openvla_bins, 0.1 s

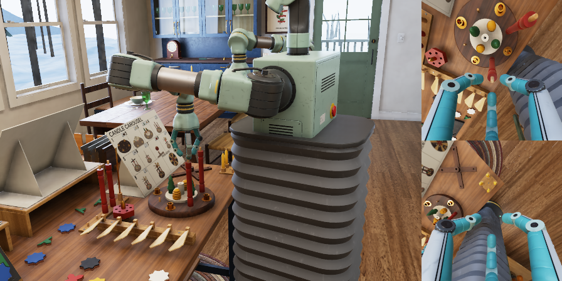R 123 -183 1626, 3 95 30, 100 0 -10, 44, tips 0 -30 146, 26 15 147, -26 15 147. L -82 44 1342, 3 95 31, 76 -22 62, 35, tips 0 25 146, 22 -13 146, -23 -13 146. Base. Camera 672, -3 -95 -30

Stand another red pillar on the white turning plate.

128 128 128 128 128 128 79 128 128 128 128 128 128 128 128 128 128 122 126 128 128 128 64 128 128 128 128 128 128 128 128 128 128 128 128
